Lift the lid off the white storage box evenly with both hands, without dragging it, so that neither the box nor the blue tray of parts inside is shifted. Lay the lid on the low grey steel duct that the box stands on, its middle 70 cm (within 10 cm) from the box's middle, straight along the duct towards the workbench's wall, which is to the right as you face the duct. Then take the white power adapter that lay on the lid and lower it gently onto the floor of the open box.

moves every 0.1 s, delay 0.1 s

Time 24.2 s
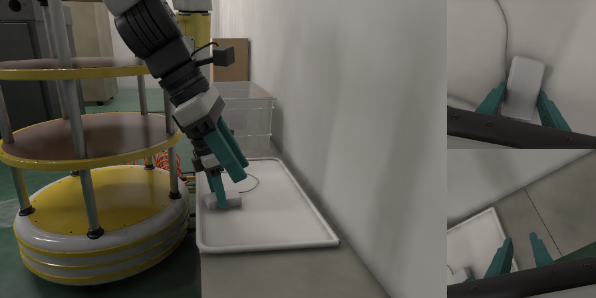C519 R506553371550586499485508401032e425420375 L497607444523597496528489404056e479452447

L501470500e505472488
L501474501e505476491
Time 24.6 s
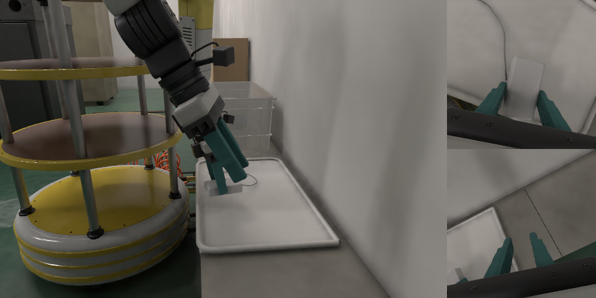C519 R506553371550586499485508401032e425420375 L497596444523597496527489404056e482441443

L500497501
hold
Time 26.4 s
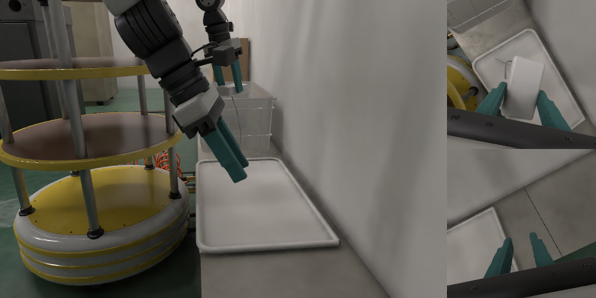C519 R506553371551586499485508401032e424420375 L507534497521597510579489440056e519384482

L500479565500483501500
L500481566500483501500
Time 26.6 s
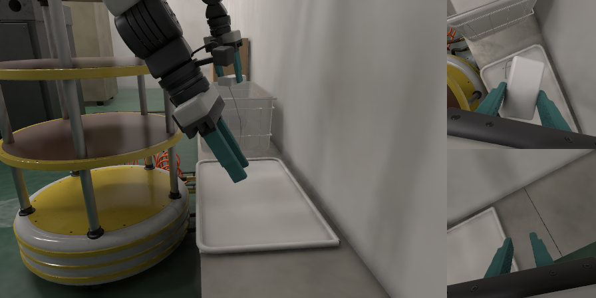C519 R506553371550586499485508401032e424420375 L507529511519597513586489451056e523380496

L499481567500483500500
L499483567500483500500
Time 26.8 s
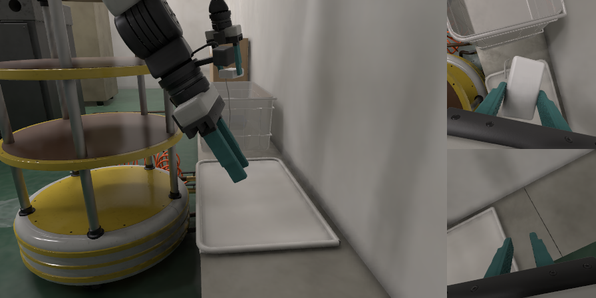C519 R506553371551586499485508401032e424420375 L507525526517597515592490463056e525375511

L498486567501483500500
L498489567501483500500
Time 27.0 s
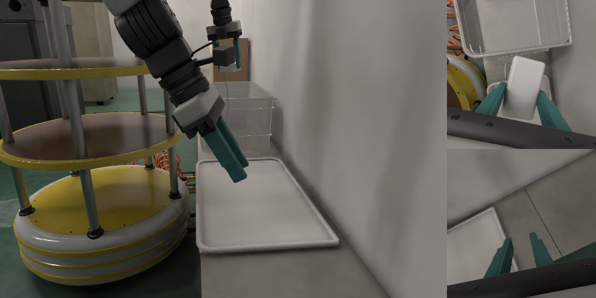C519 R506553371551586499485508401032e424420375 L507521541515597517596490475056e524371526

L497492568500483500500
L497494569500483500500
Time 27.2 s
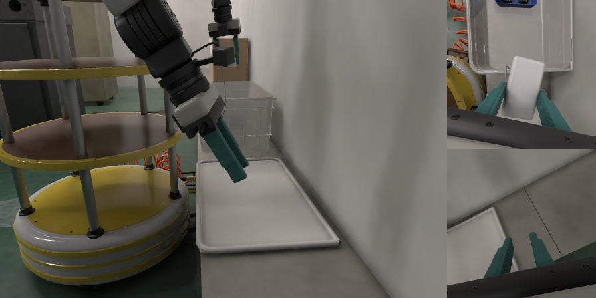C519 R506553371551586500485508401032e424420375 L507519555513597519599490488056e521368540

L496496568500483500500
L496502567500483500500
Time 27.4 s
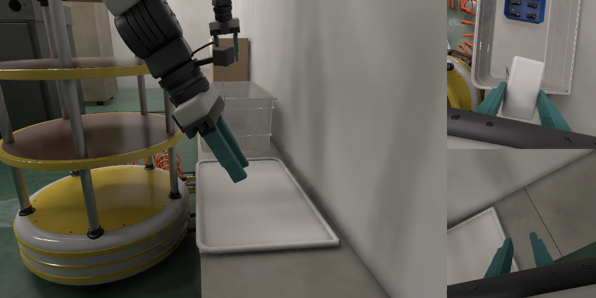C519 R506553371551586499485508401032e424420375 L506518570510597521599490501056e516366552

L496510565500484499500
L495528554500486500500e493528538
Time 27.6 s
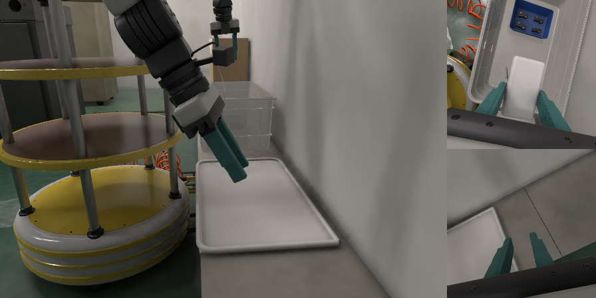C519 R506553371551586499485508401032e424420375 L505519585507597522599490514056e511367564

L495546541501490500500
L497559524501495499500
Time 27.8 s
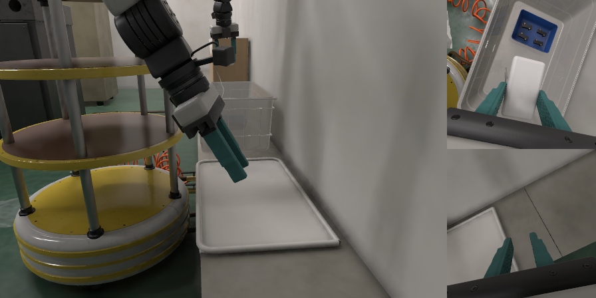C519 R506553371551586499485508401032e424420375 L504526596505597522597490524056e512377571

L497565510
L497567503
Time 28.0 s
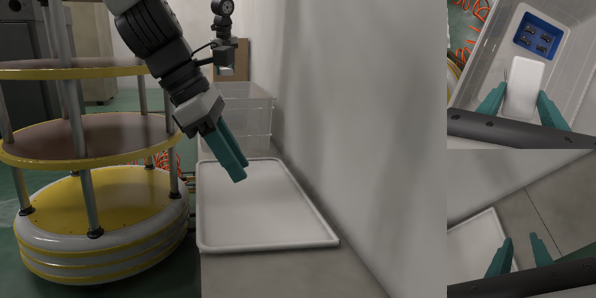C519 R506553371550586499485508401032e425420375 L504540600504597523596490527056e513392575

L498567501500500500500
L499567501
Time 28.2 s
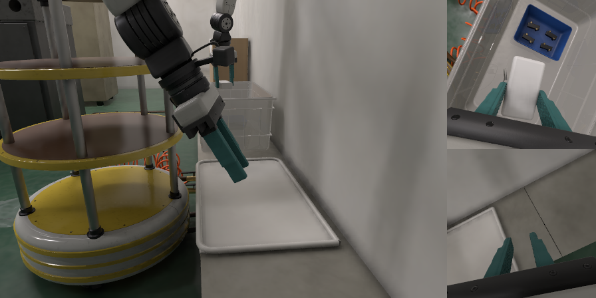C519 R506553371550586499485508401032e425420375 L503555601504597523596490527056e514407577

L500567502e498567494
L509565503501499499500
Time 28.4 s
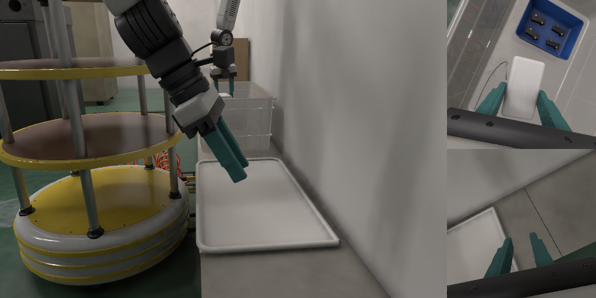C519 R506553371550586499485508401032e425420375 L503570601504597522596490527056e513421576

L520562503501498499500
L533554505500497500500
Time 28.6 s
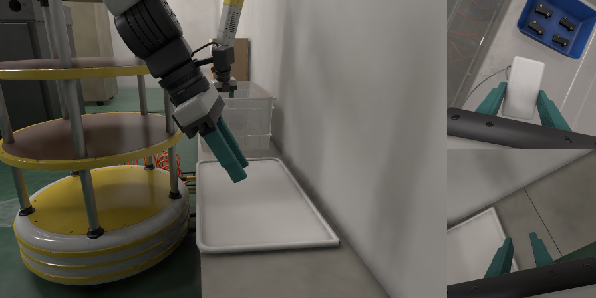C519 R506553371550586499485508401032e425420375 L505584602504597523595490528056e512435573

L541544506500496500500
L537533505500496499500
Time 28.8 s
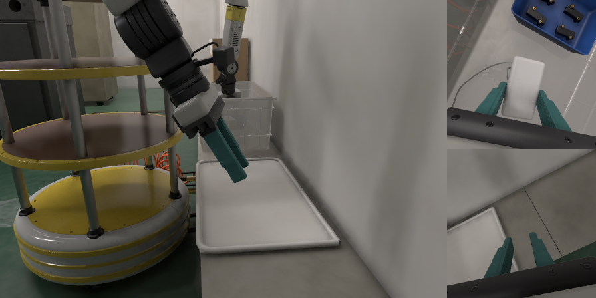C519 R506553371550586499485508401032e425420375 L513595604503597523595490531056e510446569

L528524503
L518518503500499499500
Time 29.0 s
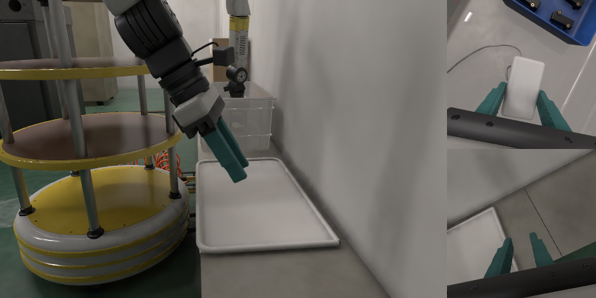C519 R506553371550586499485508401032e425420375 L520602604502597523594490534056e508454566

L510514501
L505512500
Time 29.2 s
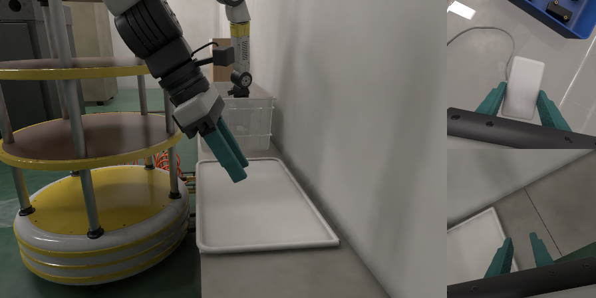C519 R506553371550586499485508401032e424420375 L524606605503597523593490534056e506458564

L503510500
L501506501
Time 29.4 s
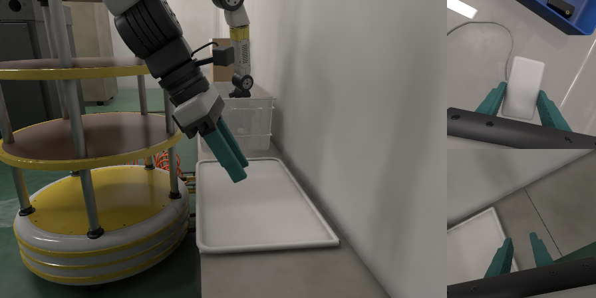C519 R506553371550586499485508401032e424420375 L525608605503597523593489534056e504461563

hold
hold
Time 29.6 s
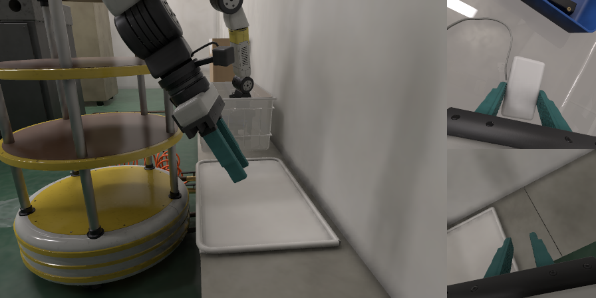C519 R506553371550586499485508401032e424420375 L525609605503597523593489534056e504462563

hold
L500501500500500500528
hold
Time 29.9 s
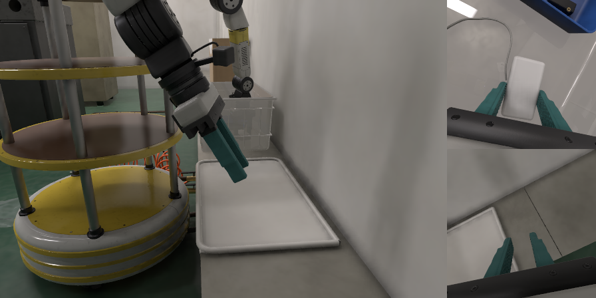C519 R506553371550586499485508401032e424420375 L525609605503597523593489534056e504462563

hold
hold
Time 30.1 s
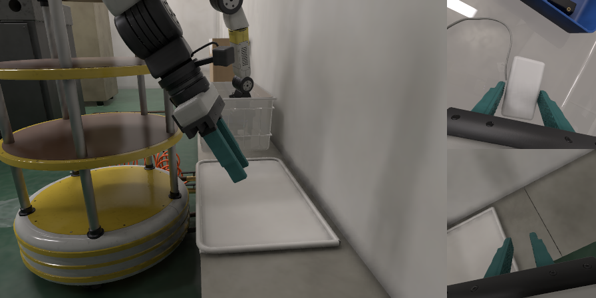C519 R506553371550586499485508401032e424420375 L525609605503597523593489534083e504462563

hold
L499501500
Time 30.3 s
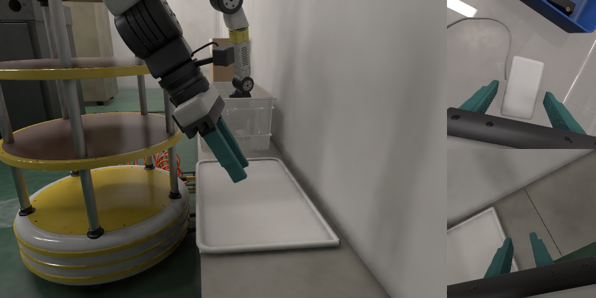C519 R506553371550586499485508401032e424420375 L525609605503597523593489534084e504462563

L499498500
L500493499
